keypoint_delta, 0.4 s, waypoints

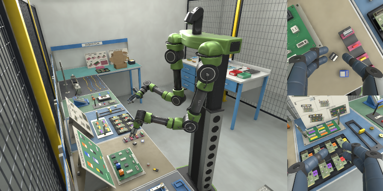R -173 793 1535, -82 57 -5, -5 0 100, 30, tips 0 -24 145, 12 23 146, -12 23 146. L -129 902 1177, -39 92 0, 14 6 99, 30, tips 0 24 145, 12 -23 147, -12 -23 147. Base. Camera 1866, -2 43 90, 100 5 0

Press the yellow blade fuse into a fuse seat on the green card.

R500501501499499495499499504t500500500i500500501m500500501 L491537588581517493555516490t500499500i500500500m500501500 B500500500
